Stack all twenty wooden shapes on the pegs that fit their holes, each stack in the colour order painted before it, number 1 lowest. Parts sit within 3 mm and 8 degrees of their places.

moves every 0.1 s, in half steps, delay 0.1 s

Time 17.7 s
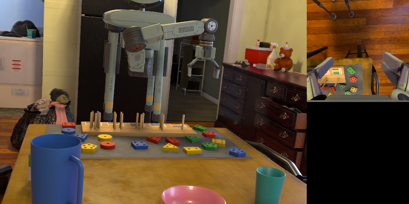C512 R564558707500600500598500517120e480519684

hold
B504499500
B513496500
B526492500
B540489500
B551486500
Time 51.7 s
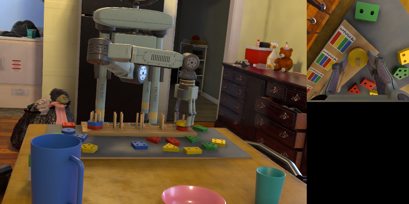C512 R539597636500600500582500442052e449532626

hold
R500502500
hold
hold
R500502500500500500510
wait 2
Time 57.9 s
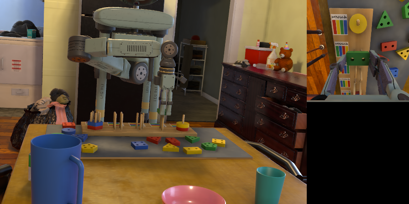C512 R517586631499600500523500403060e427532638

R500536500
R500546500499500498500
R500552500
R500548500
R500540500
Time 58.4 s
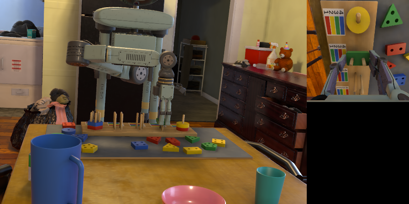C512 R517598631500600500523500403060e426537637

R501528502
R500516500
R500506500
hold
hold
R500502500500500500510
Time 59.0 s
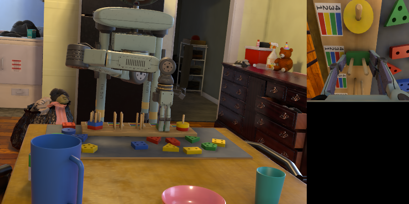C512 R517602631500600500522500403060e426539636

hold
hold
hold
R500486500
R500464500
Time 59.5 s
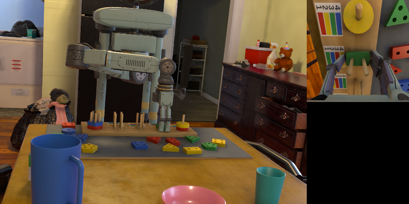C512 R517602631500600500523500403070e426539636

R499436498
R499412498500496500500
R491406482500494500493
R480414454501494502500
R469440424501494502500
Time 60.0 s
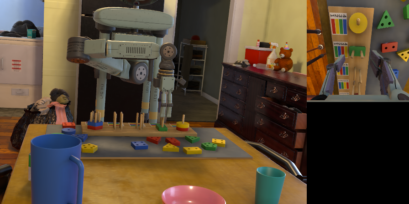C512 R516582628500600499525499403068e426531639

R463478404500494500500
R458516398500494500500
R458540398500494500500
R459552402500494500500
R460560403498494501500
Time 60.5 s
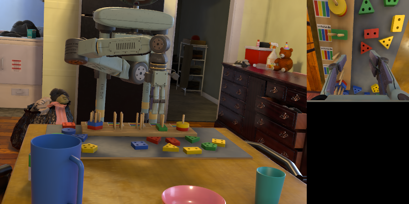C512 R506582604501600501530500405063e424538639

R464562410498494501500
R466560418498496501500
R474554433498496501500
R482546453498496501500
R490532473498496501500
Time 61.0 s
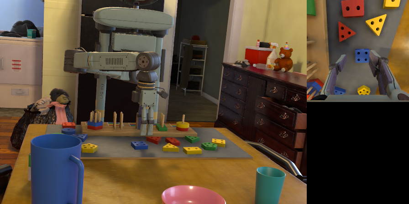C512 R497596583500600501535501406063e425546636

R494516489
hold
hold
hold
R500510500
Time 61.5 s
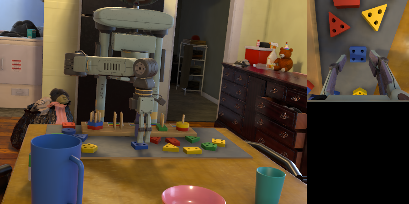C512 R496599581500600500536500407063e425547636

R500522500
R500528500500498500500
R503524501499498498491
R501520502
R500512500
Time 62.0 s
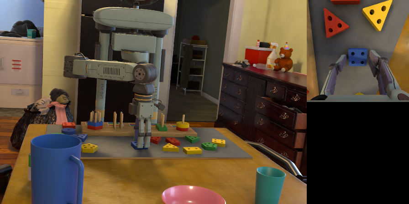C512 R496605581501600500537500407058e424550636

hold
hold
R500500500500500500488
hold
hold
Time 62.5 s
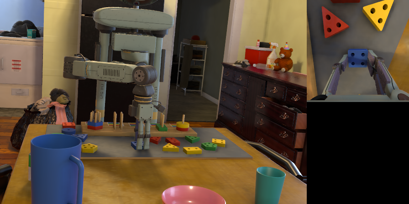C512 R496606581501600500536500407051e424550636

hold
R500498500
R497484504
R494466510
R483450527500504500500
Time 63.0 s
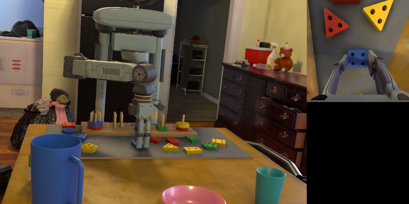C512 R496602582501600500536500407050e423548636

R472444546501506502500
R462440561501508502500
R458444567502508499500
R456446571502508499500
R455450573503506501500e457450568
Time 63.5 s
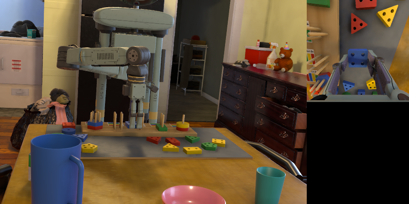C512 R486588597501600499530499405050e413541648

R454456576501506502500e455448578
R453464579502508499500
R454480576502508499500
R458498570503506501500
R471512552503506501500
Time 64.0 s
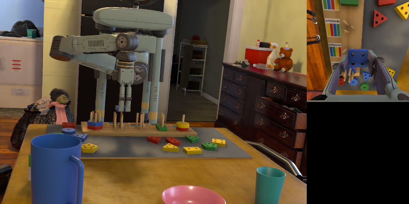C512 R475580617500600499525499403050e401535668

R482518530
R492512511
R497504504500502500500
hold
hold
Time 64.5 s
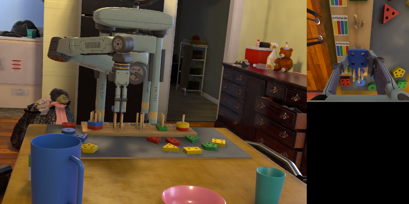C512 R472583621500600500522500402050e399536672

R502504499
R502510499
R500514500
R500518500
R501526502
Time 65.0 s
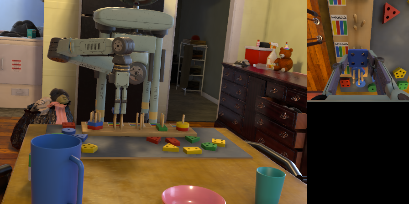C512 R472586621500600500522500402050e399537672

R500536500
R500546500
R500552500
R500550500
R500542500
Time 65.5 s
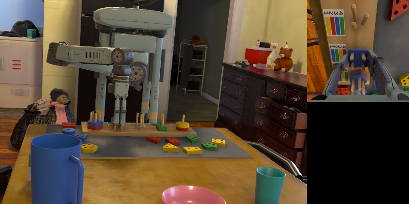C512 R472598621500600500522500402050e398543672

R500526500
R500514500
hold
R500502500
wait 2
R500502500500502500510
